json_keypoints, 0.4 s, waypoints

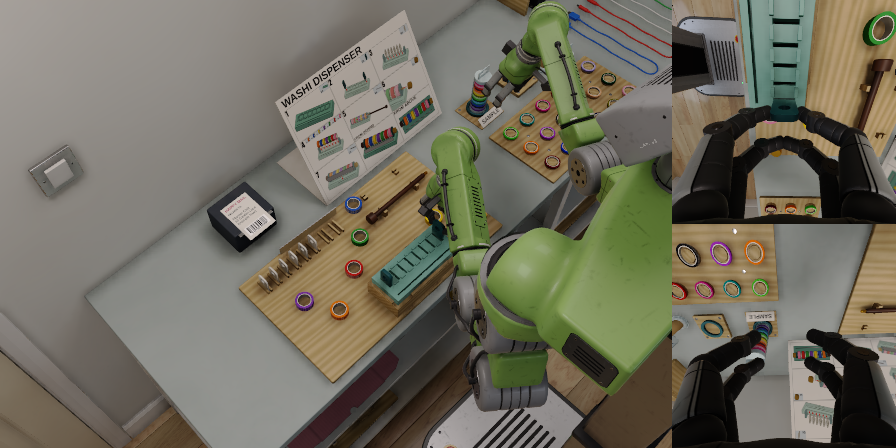R 541 -387 207, 28 0 -96, 0 100 0, 50, tips 18 -33 147, 18 33 147, -18 33 147, -18 -33 147. L 421 -68 124, 0 0 -100, 100 1 0, 23, tips 18 19 146, 18 -19 146, -18 -5 141, -18 5 140. Base. Camera -86 640 1462, 42 -33 -84, -68 -74 -5
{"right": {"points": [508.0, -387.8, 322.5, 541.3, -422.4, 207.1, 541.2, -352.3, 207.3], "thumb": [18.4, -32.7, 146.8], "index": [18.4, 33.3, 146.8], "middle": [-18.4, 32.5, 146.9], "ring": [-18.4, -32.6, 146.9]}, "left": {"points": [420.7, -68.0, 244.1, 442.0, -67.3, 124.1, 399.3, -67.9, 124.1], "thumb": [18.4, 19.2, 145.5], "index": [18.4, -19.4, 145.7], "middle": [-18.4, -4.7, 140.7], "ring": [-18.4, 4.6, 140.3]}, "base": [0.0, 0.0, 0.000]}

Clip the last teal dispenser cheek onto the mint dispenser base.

{"right": {"points": [507.7, -387.9, 322.5, 541.0, -422.6, 207.1, 540.8, -352.4, 207.3], "thumb": [18.4, -33.1, 146.6], "index": [18.4, 33.3, 147.1], "middle": [-18.4, 33.3, 147.1], "ring": [-18.4, -33.3, 147.1]}, "left": {"points": [421.0, -68.2, 241.5, 435.1, -67.7, 121.5, 407.0, -68.0, 121.5], "thumb": [18.4, -17.2, 124.7], "index": [18.4, 29.6, 112.6], "middle": [-18.4, 26.3, 118.6], "ring": [-18.4, -26.1, 118.4]}}
